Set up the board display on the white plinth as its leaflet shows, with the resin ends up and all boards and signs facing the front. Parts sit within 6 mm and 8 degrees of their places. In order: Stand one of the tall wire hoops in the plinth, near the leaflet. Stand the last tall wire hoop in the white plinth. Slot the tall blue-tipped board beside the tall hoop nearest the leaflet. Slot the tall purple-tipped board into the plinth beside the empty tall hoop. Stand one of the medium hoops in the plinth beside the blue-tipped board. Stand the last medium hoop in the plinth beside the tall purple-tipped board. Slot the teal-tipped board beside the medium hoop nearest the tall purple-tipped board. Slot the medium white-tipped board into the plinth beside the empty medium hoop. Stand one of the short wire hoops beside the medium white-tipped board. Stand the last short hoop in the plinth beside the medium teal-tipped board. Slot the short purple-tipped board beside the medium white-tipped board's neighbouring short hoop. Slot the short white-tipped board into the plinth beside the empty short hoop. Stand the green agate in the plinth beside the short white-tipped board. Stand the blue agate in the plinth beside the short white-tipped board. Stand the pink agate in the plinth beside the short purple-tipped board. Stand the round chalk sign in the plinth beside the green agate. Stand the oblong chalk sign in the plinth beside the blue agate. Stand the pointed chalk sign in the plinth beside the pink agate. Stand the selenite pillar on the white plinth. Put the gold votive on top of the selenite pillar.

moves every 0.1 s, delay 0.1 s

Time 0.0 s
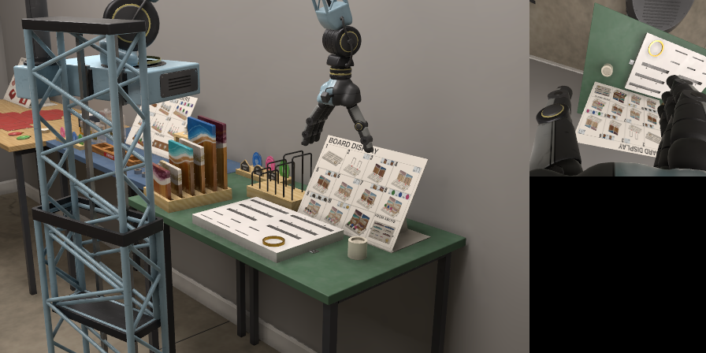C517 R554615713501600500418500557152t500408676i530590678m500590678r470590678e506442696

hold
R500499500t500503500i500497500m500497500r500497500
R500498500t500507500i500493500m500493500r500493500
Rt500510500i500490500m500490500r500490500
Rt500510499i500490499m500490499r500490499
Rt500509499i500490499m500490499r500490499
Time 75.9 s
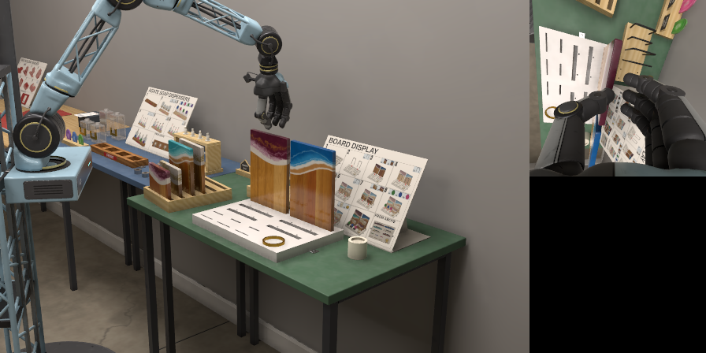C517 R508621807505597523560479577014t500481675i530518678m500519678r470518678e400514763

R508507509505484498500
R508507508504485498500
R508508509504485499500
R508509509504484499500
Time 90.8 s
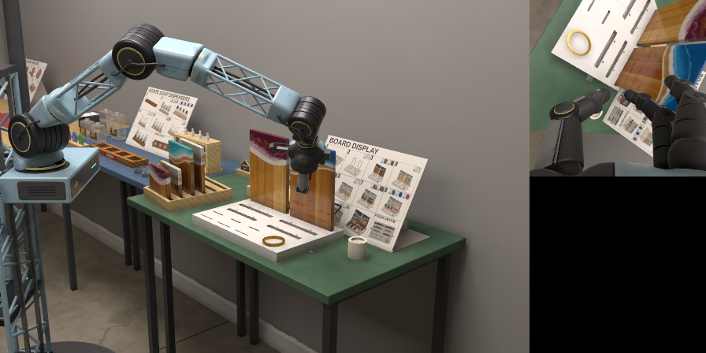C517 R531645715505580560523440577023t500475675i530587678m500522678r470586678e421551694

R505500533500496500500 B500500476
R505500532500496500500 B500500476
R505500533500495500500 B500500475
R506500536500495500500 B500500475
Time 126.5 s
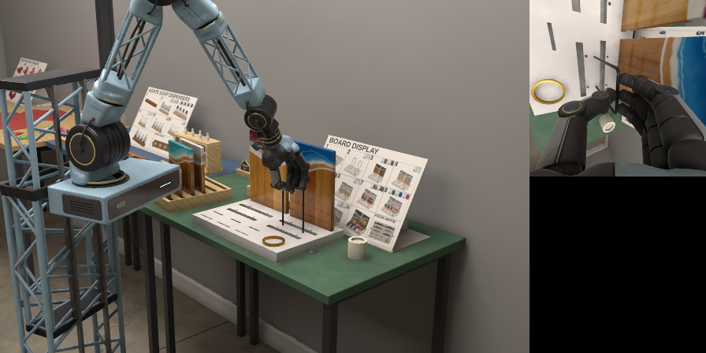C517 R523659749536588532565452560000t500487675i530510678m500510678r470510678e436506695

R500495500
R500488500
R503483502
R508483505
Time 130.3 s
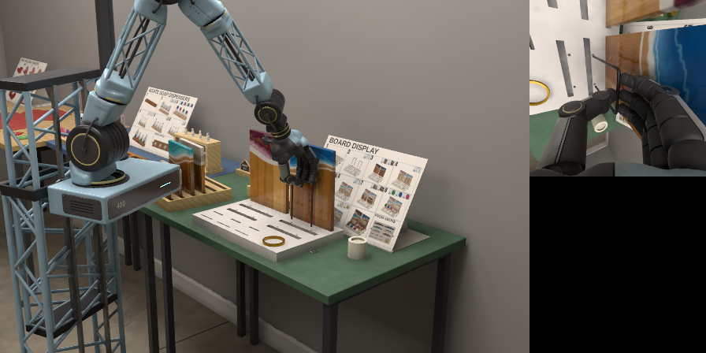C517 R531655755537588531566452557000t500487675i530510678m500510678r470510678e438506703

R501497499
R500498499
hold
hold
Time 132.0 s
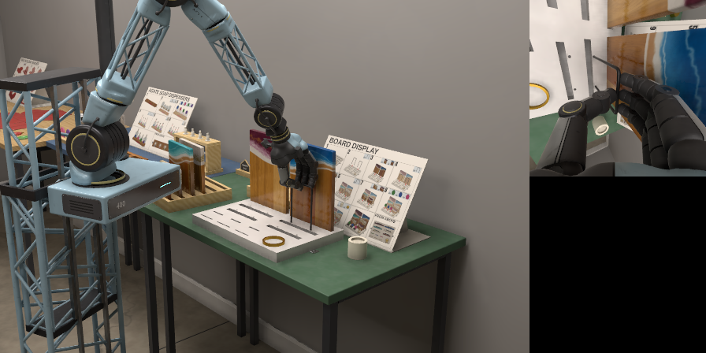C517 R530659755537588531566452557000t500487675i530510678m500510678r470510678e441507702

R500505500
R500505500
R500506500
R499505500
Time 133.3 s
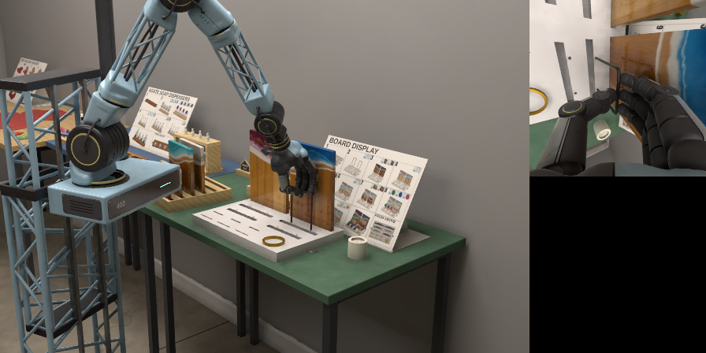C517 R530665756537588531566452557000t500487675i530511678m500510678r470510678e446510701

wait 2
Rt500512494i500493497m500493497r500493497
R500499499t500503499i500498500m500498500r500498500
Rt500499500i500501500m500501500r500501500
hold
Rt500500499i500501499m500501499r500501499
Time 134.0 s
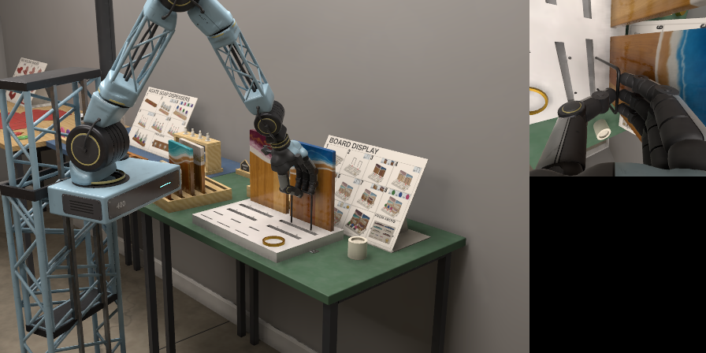C517 R530664756537588531566452557003t500485676i530512678m500512678r470511678e446510701

Rt500500499i500501500m500501500r500501500
Rt500497500i500504500m500504500r500504500
Rt500494500i500506500m500506500r500506500
hold
Rt500497500
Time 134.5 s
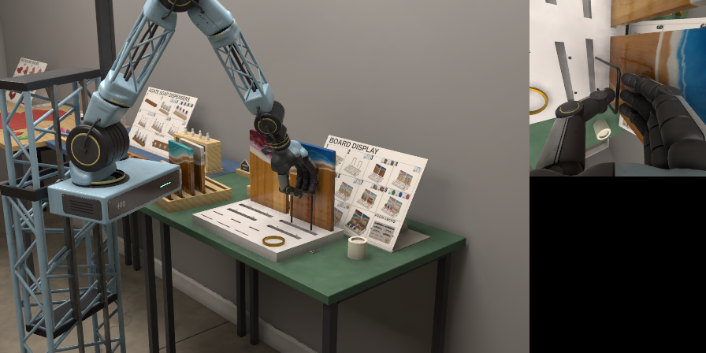C517 R530664755537588531566452557010t500482675i530515678m500515678r470515678e446510701

R499498500
R496492497
R493484494
R489475491
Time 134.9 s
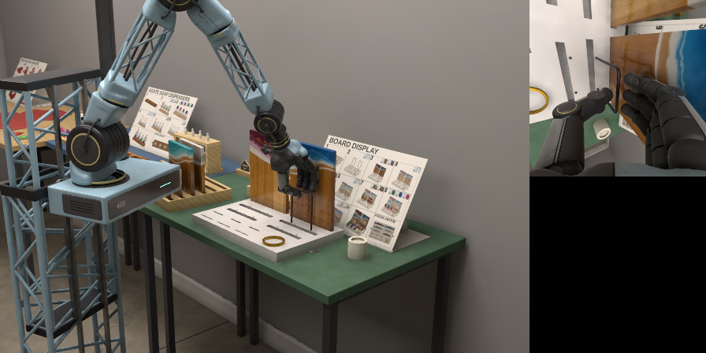C517 R530663755537588531566452557016t500479675i530518678m500518678r470518678e444509701

R485469491
R478463490
R473460491
R468463494
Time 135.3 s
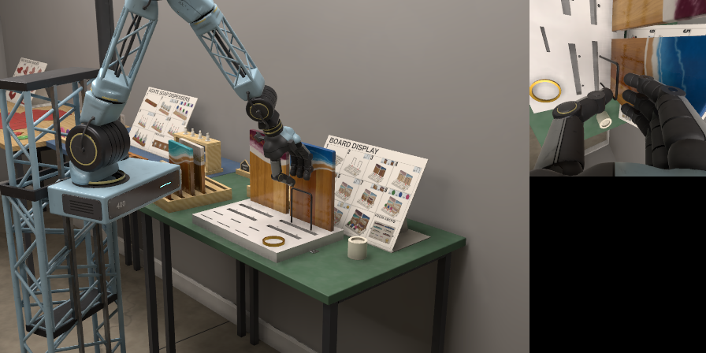C517 R523651751537588531566452557016t500479675i530518678m500518678r470518678e429502701

R467467498
R469473501
R472479502
R483487502
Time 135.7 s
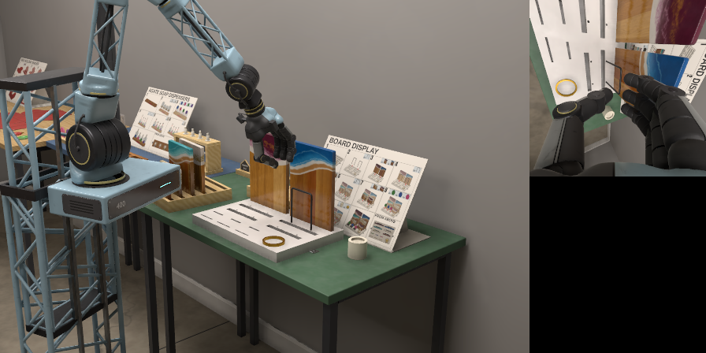C517 R510636750537588530566452557016t500479675i530518678m500518678r470518678e405494709

R493495501
hold
hold
hold
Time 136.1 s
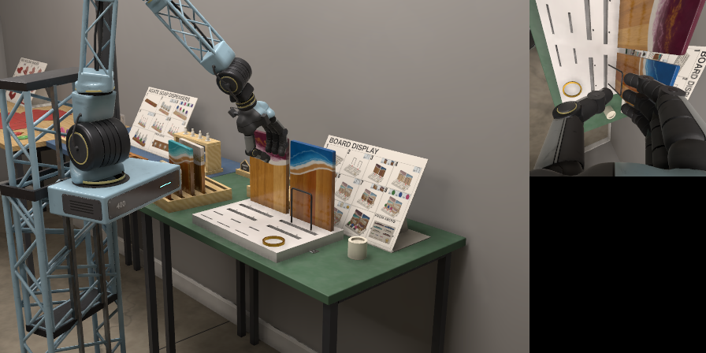C517 R505633751537588530566452557016t500479675i530518678m500518678r470518678e397493715

B495500502
B486500507
B474500513
B462499519
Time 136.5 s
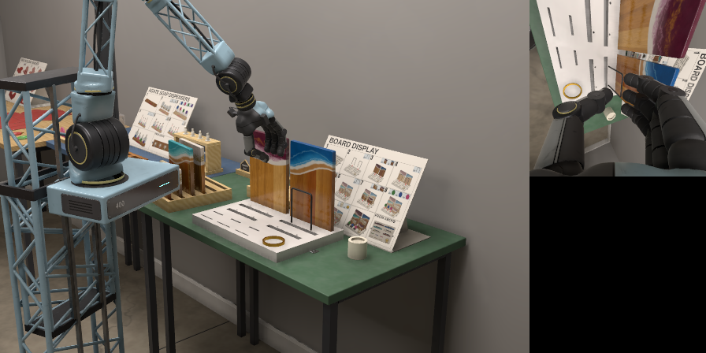C517 R503634753536588531566452558016t500479675i530518678m500518678r470518678e395493716

B452499523
B444499526
B438498530
B434498533
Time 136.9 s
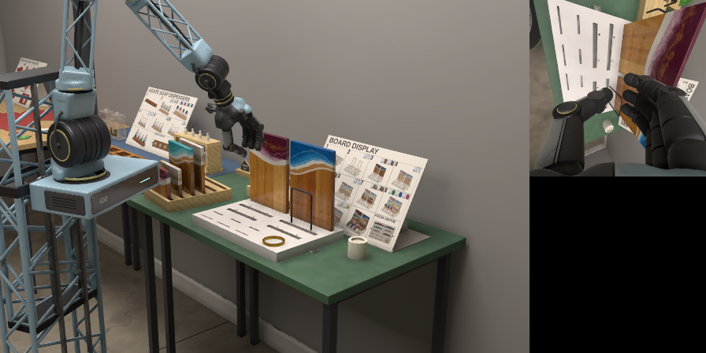C517 R484633769534588533562452562016t500479675i530518678m500518678r470518678e379493726

R499500501 B432498532
B433498531
B436498531
B442498528
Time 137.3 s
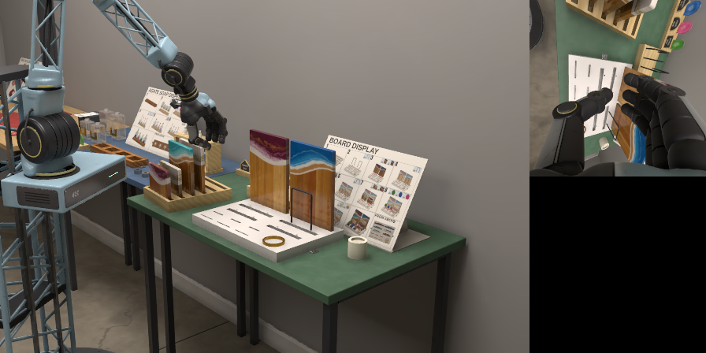C517 R453633792531588536556452568016t500479675i530518678m500518678r470518678e353493738

B450499524
R501500499 B459499518
R502500498 B470500514
R501500499 B482500508
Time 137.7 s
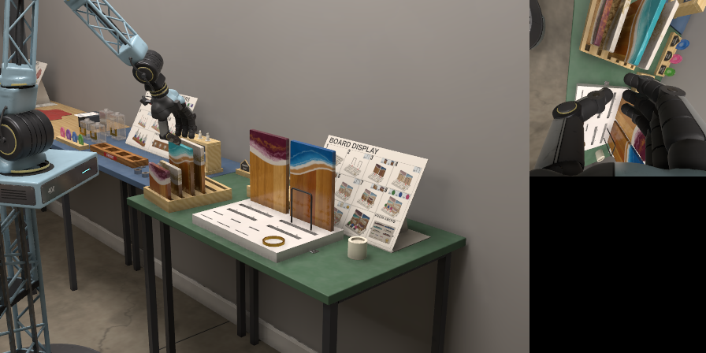C517 R429633808529588538551452572016t500479675i530518678m500518678r470518678e332493747

B494500506
B500500514
B501500529
R499500501 B500500544
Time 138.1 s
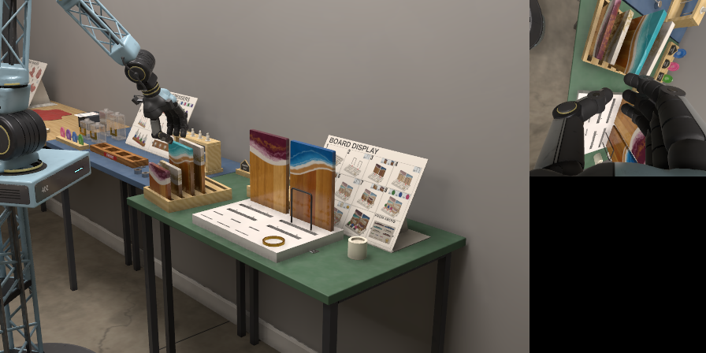C517 R423633812527588539549452573016t500479675i530518678m500518678r470518678e328493748

B500500556
R499500501 B500500563
B501500565
B501500561
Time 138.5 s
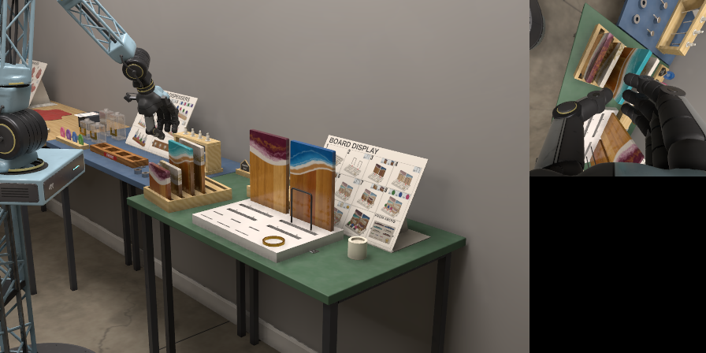C517 R412633830521588543538452579016t500479675i530518678m500518678r470518678e328493753

B500500553
B500500541
B500500525
R502500499
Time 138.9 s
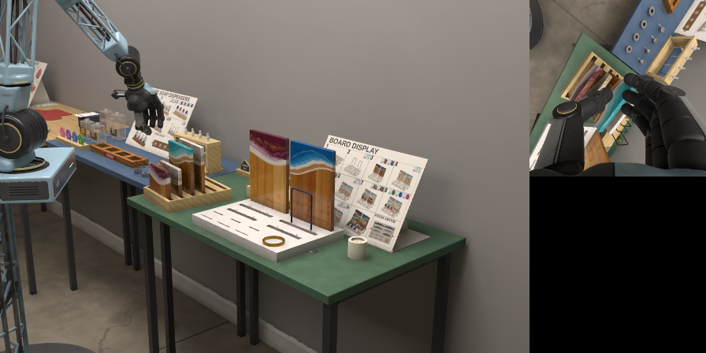C517 R398633846514588546525452584016t500479675i530518678m500518678r470518678e327493757

hold
hold
hold
R509501500 B500500500
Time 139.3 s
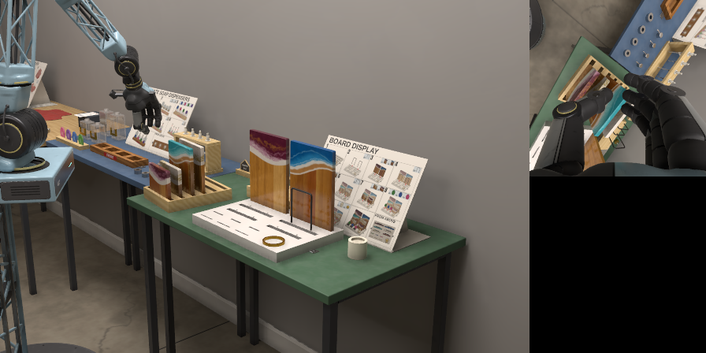C517 R397633848514588546523452585016t500479675i530518678m500518678r470518678e327493757

R519502500
R529504500500498500500
R536505501500496500500
R544505501500493500500
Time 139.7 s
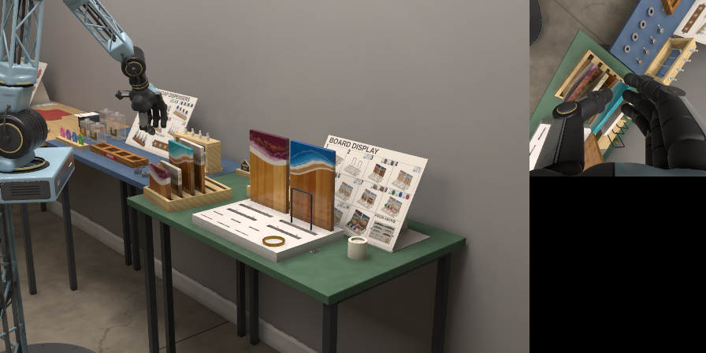C517 R404634848513588546522452585016t500479675i530518678m500518678r470518678e335494756

R550506501500491500500
R553507501500490500500
R553507502500488500500
R554507502500487499500
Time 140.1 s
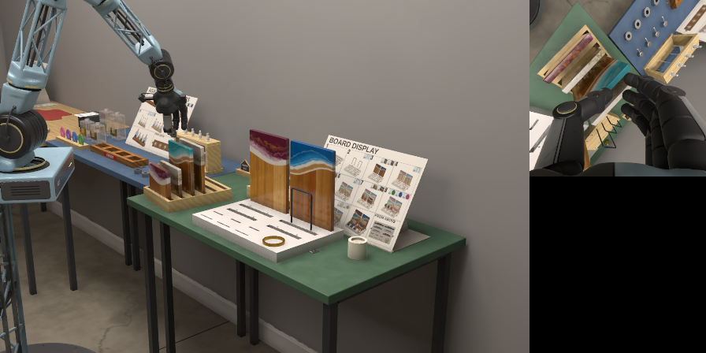C517 R423637848507588547512453587016t500479675i530518678m500518678r470518678e358500753

R555507501500487499500
R554506501501486499500
R555506501501486500500
R555507501500485500500
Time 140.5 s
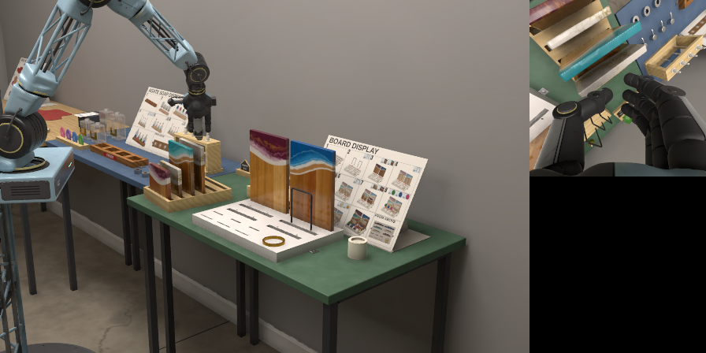C517 R446639849497588547494453588016t500479675i530518678m500518678r470518678e381511750

R554508502500485499500
R554508502500485499500
R554507500500485499500
R554508499500486500500
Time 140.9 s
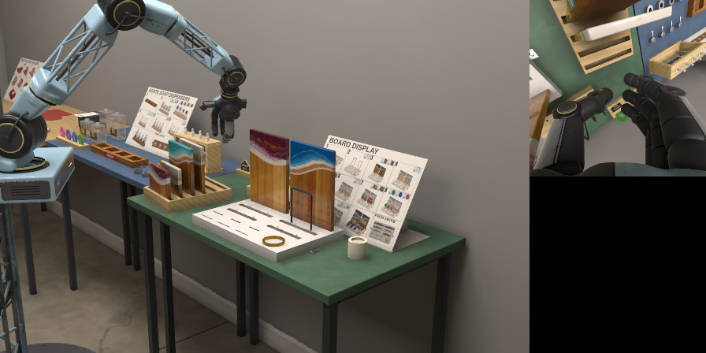C517 R469642849487588545474453584016t500479675i530518678m500518678r470518678e401527751

R553508499500486500500
R551508498500487499500
R549508497501488499500
R544509496501489499500
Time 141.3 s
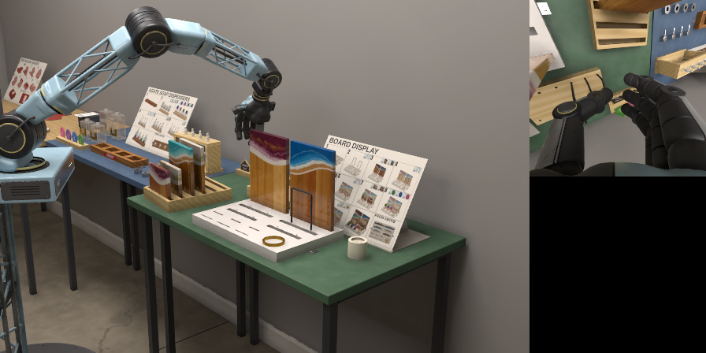C517 R491646848477588541457453577016t500479675i530518678m500518678r470518678e418547755

R541511494500490499500
R536513492500492499500
R531516490500494500500
R525517490500496500500
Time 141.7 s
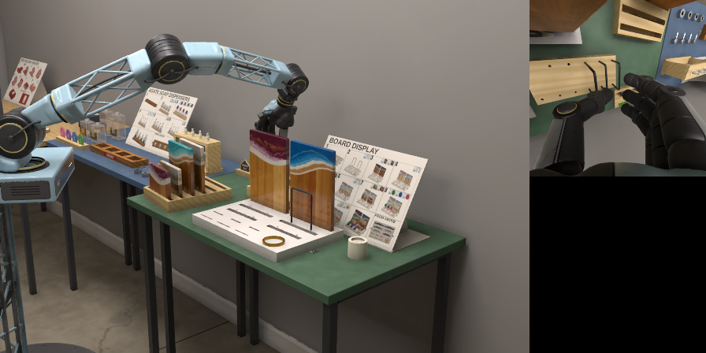C517 R508650845472588538446453569016t500479675i530518678m500518678r470518678e429567762

R516517494
R508513497
R503509499500500499500
R501505500
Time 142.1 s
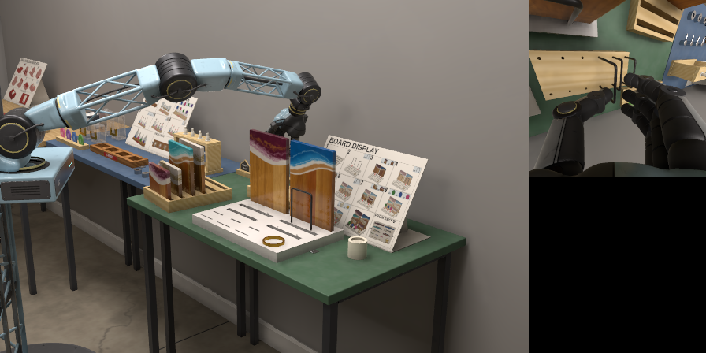C517 R516657842470588537443452567016t500479675i530518678m500518678r470518678e434580767

hold
hold
R500499500
hold
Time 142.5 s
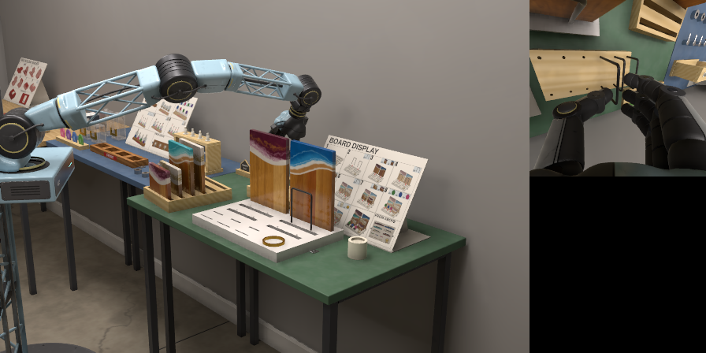C517 R516658842471588537443453567016t500479675i530518678m500518678r470518678e434580767

R499501501
R496506504
R495511506
R495512506
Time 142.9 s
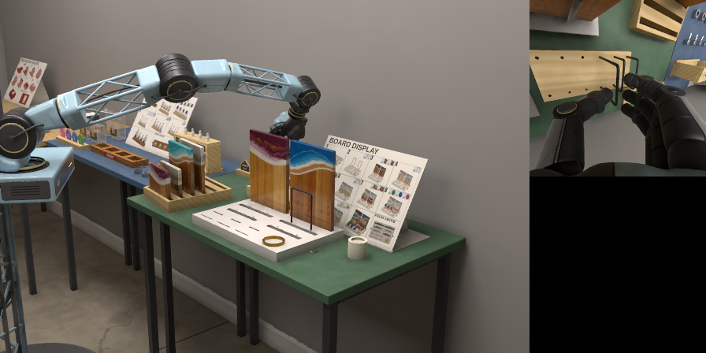C517 R515660843471588537443453567016t500479675i530518678m500518678r470518678e434580766

R496510504
R497507502
R498504501
hold
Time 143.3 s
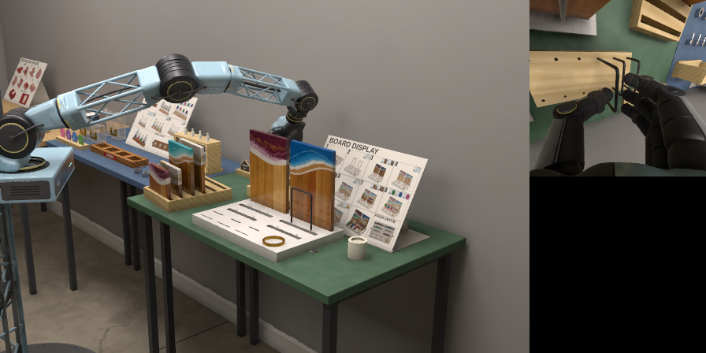C517 R514664845471588537443453567016t500479675i530518678m500518678r470518678e434580767

hold
hold
R501501500t500502500i500497500m500498500r500498500
Rt500504500i500495500m500496500r500496500
Rr500496500
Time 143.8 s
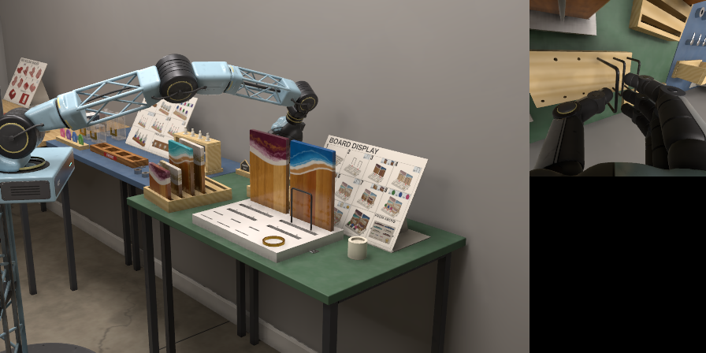C517 R514664845471588537443453567015t500480675i530518678m500518678r470518678e434580767

Rt500504500i500495500m500496500r500496500
R500500499t500504500i500495500m500496500r500496500
Rt500504500i500495500m500496500r500496500
Rt500504500i500498500m500496500r500495500
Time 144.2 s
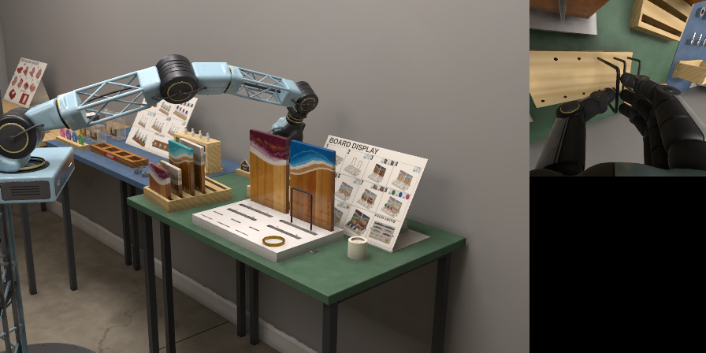C517 R514664845471588537443453567006t500484675i530512678m500513678r470513678e434580767

Rt500499500i500500499m500495500r500495500
Rt500503498i500497498m500499499r500498499
Rt500511495i500493497m500496497r500495497
Rt500519491i500490496m500492496r500492496
Rt500520491i500489496m500491496r500491496
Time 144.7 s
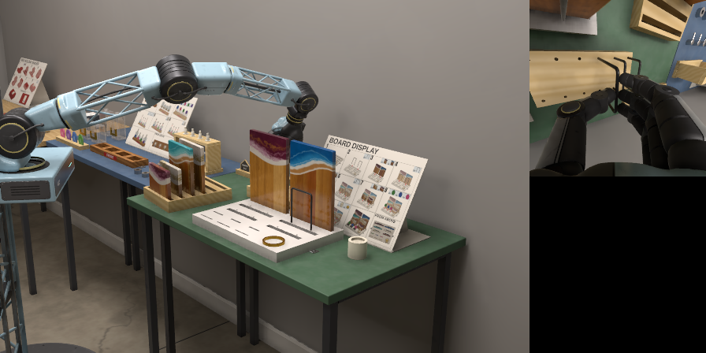C517 R514664845471588537443453567002t500485675i530510678m500510677r470510678e434580767

hold
Ri500489496r500490496
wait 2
R500491500
R500482500
R500474500
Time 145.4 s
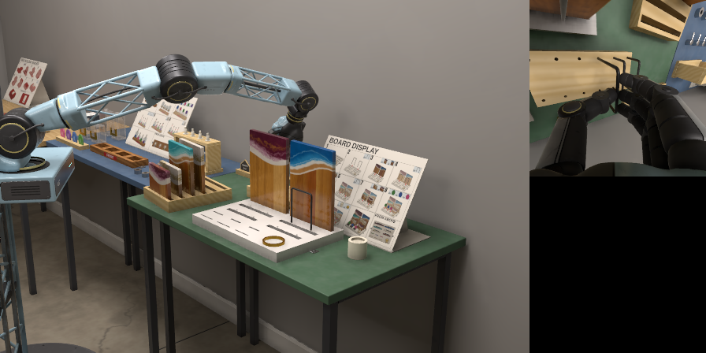C517 R514662845471588537443453567000t500487675i530510678m500510677r470510678e434580767

R499472500
R497469500500501500500
R493464499500502500500
R484459497500507500500e486461478
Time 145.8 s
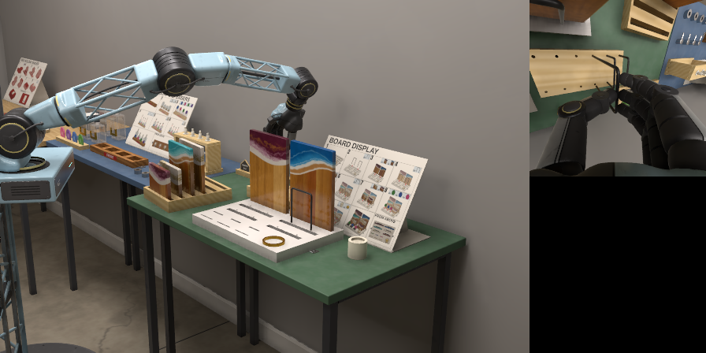C517 R513650845471588537444453568000t500487675i530510678m500510677r470510678e432575766

R475457495500512500500e480449466
R469457493500515500500e475447457
R466460493500517500500e472449456
R466466492501518501500
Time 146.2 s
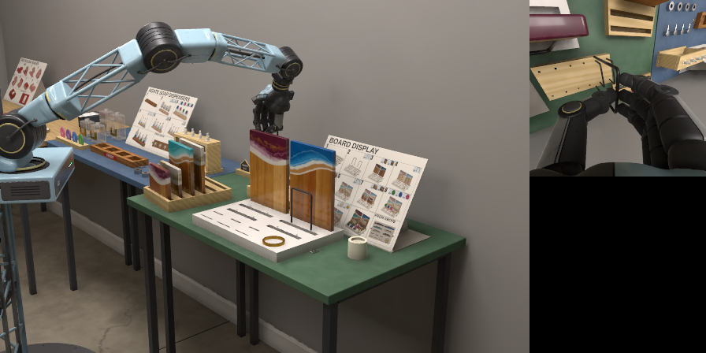C517 R503633843479588541456453577000t500487675i530510678m500510677r470510678e424555754

R466470490501518501500
R467477488501518501500
R467485486500519500500
R469493482500519501500
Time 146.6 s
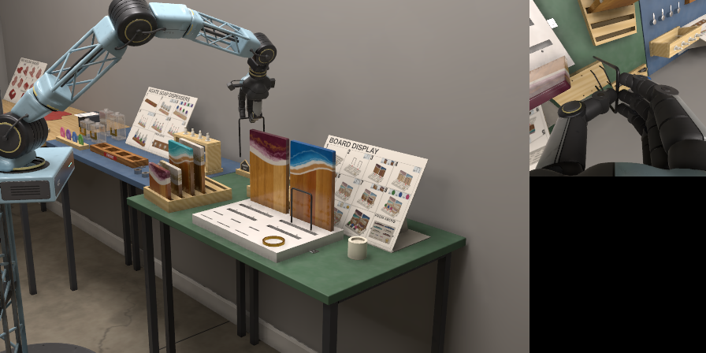C517 R489622839490588547478453585000t500487675i530510678m500510677r470510678e408534741

R469498480501518501500
R472504478501518501500
R475507477500518500500
R480509476500518500500
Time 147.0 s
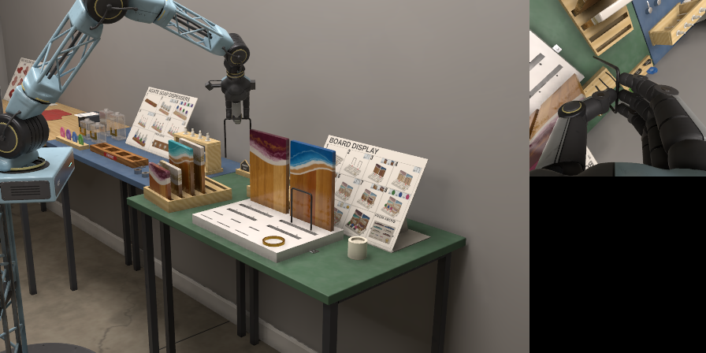C517 R477622831503587548503452587000t500487675i530510678m500510677r470510678e390519735

R485511475500518501500
R492513474500519501500
R498513474500519500500i500488495
R503515474500518500500
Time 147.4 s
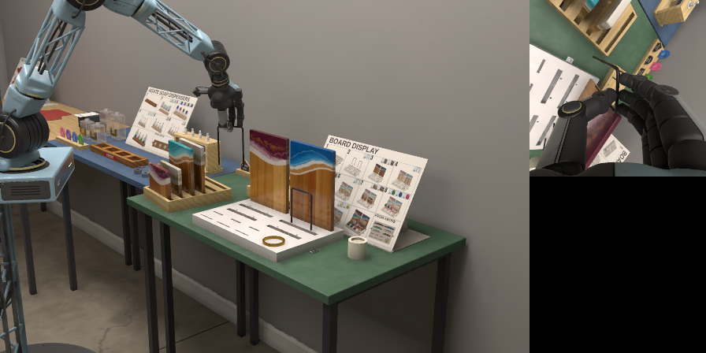C517 R472627820516587546527451583000t500487675i530510678m500510677r470510678e378510735

R508516473500518500500
R514519473500518500500
R519519474499519500500
R525522474499519500500
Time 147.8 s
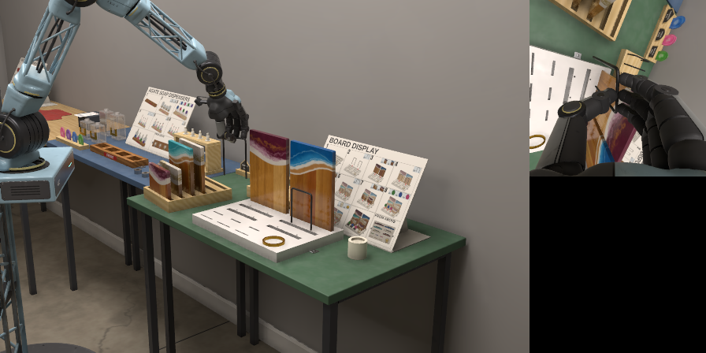C517 R477635809527587541548451573000t500487675i530510678m500510677r470510678e374508735

R531524474500518500500
R533524477500516500500
R532523480499513500500
R526520487499507499500
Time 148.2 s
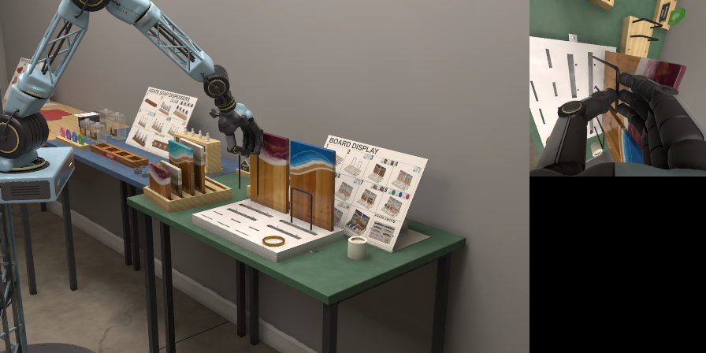C517 R489645798536587533565451559000t500487675i530510678m500510677r470510678e381512739

R520518491
R513514494
R507510497
R502506500
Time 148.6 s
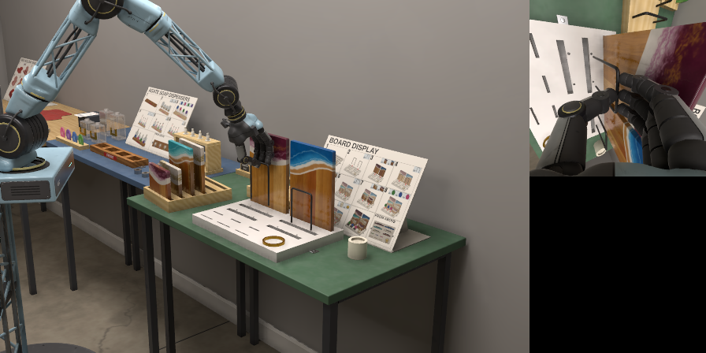C517 R497652794537587532566451557000t500487675i530510678m500510677r470510678e389517739

R501503500
R500501500
R499500500500501500500
hold
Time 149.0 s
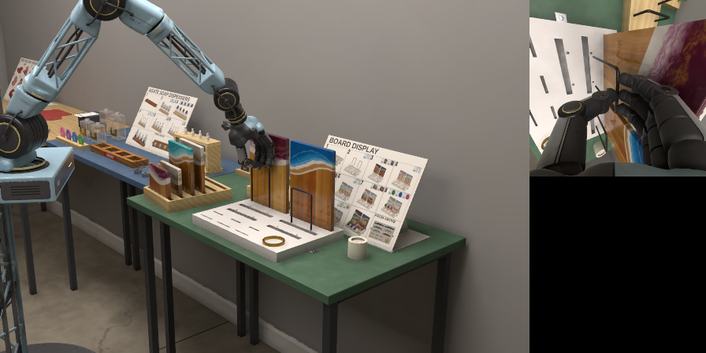C517 R497653794538587531566451557000t500487675i530510678m500510677r470510678e390518739

hold
hold
R499501500
R498503501
R497505502500501500500
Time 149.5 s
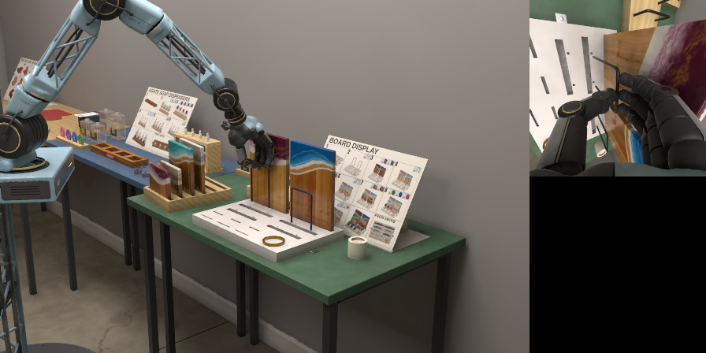C517 R497653794538587531567451556000t500487675i530510678m500510677r470510678e390518740

R497505502
R497504502
R498504502500501500500
R498505501t500518492m500492497r500489495
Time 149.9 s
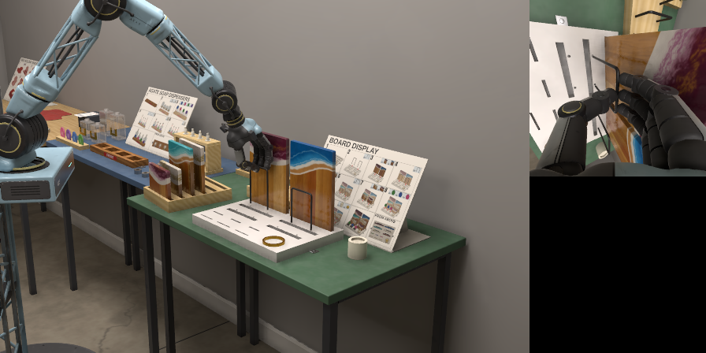C517 R496655795538587531567451555000t500487675i530510678m500510677r470510678e390518741

R499506501
R500506499
R500506500
R500506500
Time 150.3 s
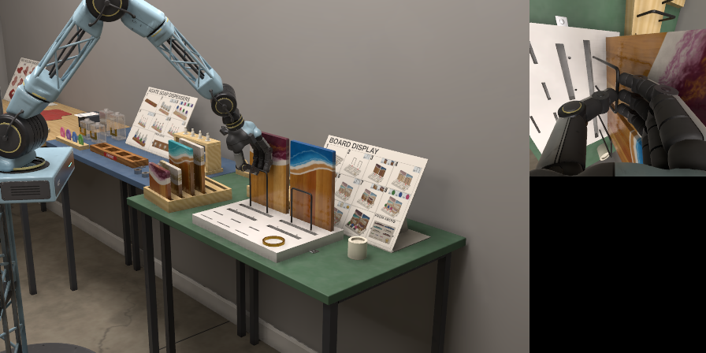C517 R496658795538587530568451555000t500487675i530510678m500510677r470510678e392519741

R500505500
R500505499
R500505500
R500506500
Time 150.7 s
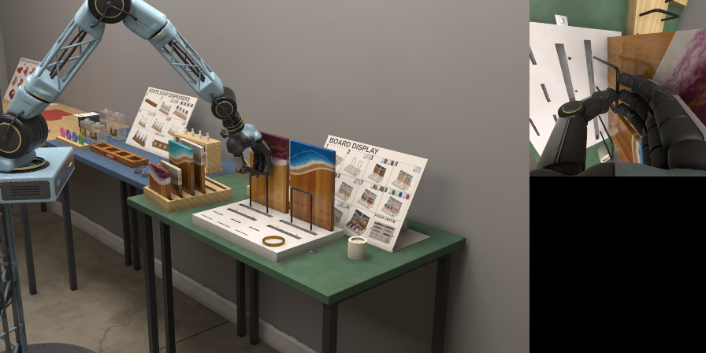C517 R496660795538587530568451555000t500487675i530510678m500510677r470510678e393520741

R500506500
R499505500
R499505500
R500505500
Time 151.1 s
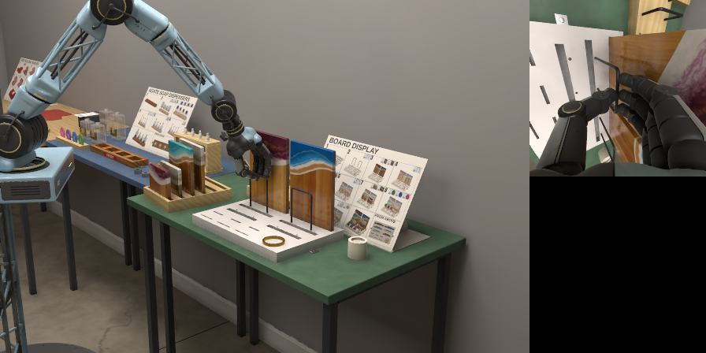C517 R496663796538587530568451555000t500487675i530510678m500510677r470510678e394521741

hold
R499500500
hold
R500500500
R500500500
